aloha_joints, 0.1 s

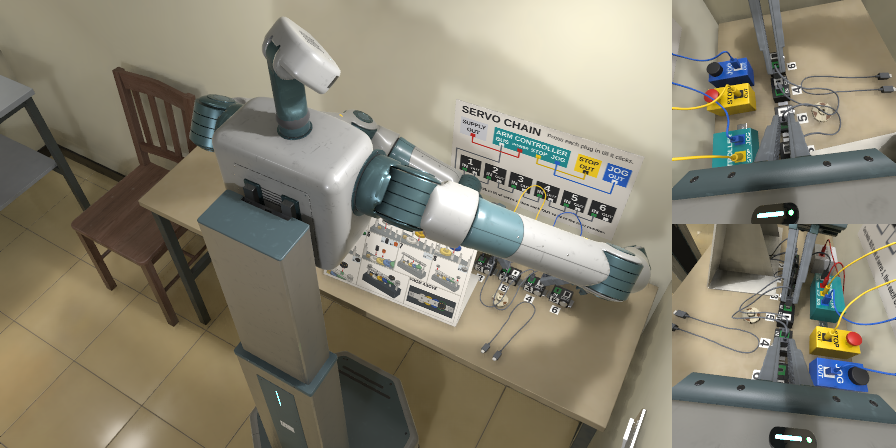R joints 41 65 -83 64 139 -61 -123, 465 -476 66, 0 69 -72, 100 0 1, 14. L joints 57 -15 -106 60 73 -35 -13, 465 -357 67, -3 -57 -82, -100 3 1, 14. Torso joints 926. Base. Camera -666 -628 1528, 52 40 -75, 53 -84 -8
[1.000, -0.261, -1.858, 1.041, 1.279, -0.610, -0.228, 0.11, 0.722, 1.132, -1.447, 1.122, 2.434, -1.066, -2.149, 0.11, 0.926, 0.000, 0.000, 0.000]

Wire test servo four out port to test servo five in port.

[0.983, -0.268, -1.858, 1.011, 1.289, -0.601, -0.258, 0.00, 0.706, 1.111, -1.440, 1.089, 2.440, -1.070, -2.169, 0.00, 0.926, 0.000, 0.000, 0.000]
